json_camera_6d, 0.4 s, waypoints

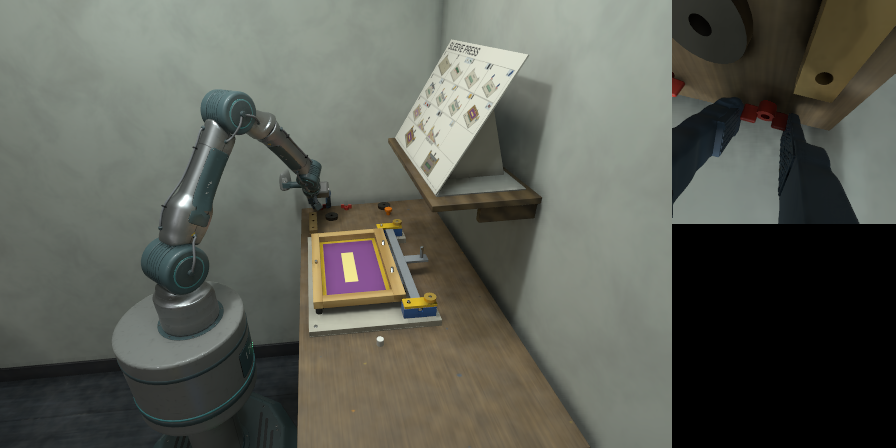R -81 -76 1543, 4 37 93, -100 5 2, 41. Base. Camera 1491, -6 -88 -48
{"arm": {"position": [-0.081, -0.076, 1.543], "rotation": [0.035, 0.929, -0.368, -0.999, 0.046, 0.021], "gripper": 0.041}, "base": [0.000, 0.000, 0.000]}

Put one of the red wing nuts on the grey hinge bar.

{"arm": {"position": [-0.022, -0.056, 1.398], "rotation": [-0.137, 0.927, -0.349, -0.974, -0.062, 0.218], "gripper": 0.035}, "base": [0.000, 0.000, 0.000]}
